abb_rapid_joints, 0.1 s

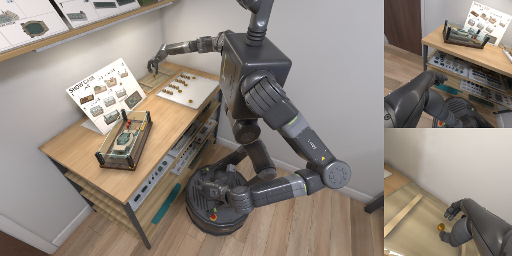R joints 25 67 -31 54 59 -37 24, 443 -712 69, 5 -3 -100, 79 -61 5, 34, tips 15 23 125, 24 72 125, 6 71 125, -10 41 66, -21 39 59. L joints -50 27 27 123 86 -63 -6, 152 257 55, -21 -72 -66, -97 9 21, 96, tips 15 12 123, 21 -106 124, 4 -106 125, -13 -107 122, -28 -104 102. Torso joints 396. Base. Camera 286 685 804, -8 -71 -70, -99 10 1
T_ROB_R: MoveAbsJ [25.3,67.2,-31.1,54.1,59.5,-37.0,24.4], vmax, fine, tool0;
T_ROB_R: g_MoveTo 33.9;
T_ROB_R: Set_thumb [15.0,22.6,124.6];
T_ROB_R: Set_index [23.6,71.7,125.3];
T_ROB_R: Set_middle [6.2,71.4,125.3];
T_ROB_R: Set_ring [-10.1,40.6,66.1];
T_ROB_R: Set_little [-21.0,38.7,59.4];
T_ROB_L: MoveAbsJ [-50.5,26.5,26.7,122.7,86.5,-62.9,-6.0], vmax, fine, tool0;
T_ROB_L: g_MoveTo 96.0;
T_ROB_L: Set_thumb [15.1,12.0,123.1];
T_ROB_L: Set_index [21.1,-105.7,124.2];
T_ROB_L: Set_middle [4.0,-106.2,125.3];
T_ROB_L: Set_ring [-12.5,-106.9,121.5];
T_ROB_L: Set_little [-28.1,-104.4,102.2];
Set_torso [396.3];
Set_base [0.0,0.0,0.0];

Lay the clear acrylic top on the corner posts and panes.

T_ROB_R: MoveAbsJ [25.3,65.4,-31.3,51.5,60.2,-35.1,22.0], vmax, fine, tool0;
T_ROB_R: g_MoveTo 33.7;
T_ROB_R: Set_thumb [15.2,23.1,124.6];
T_ROB_R: Set_middle [6.1,71.2,125.3];
T_ROB_R: Set_ring [-10.2,40.6,66.0];
T_ROB_R: Set_little [-21.1,39.0,59.2];
Set_base [0.1,0.0,0.0];
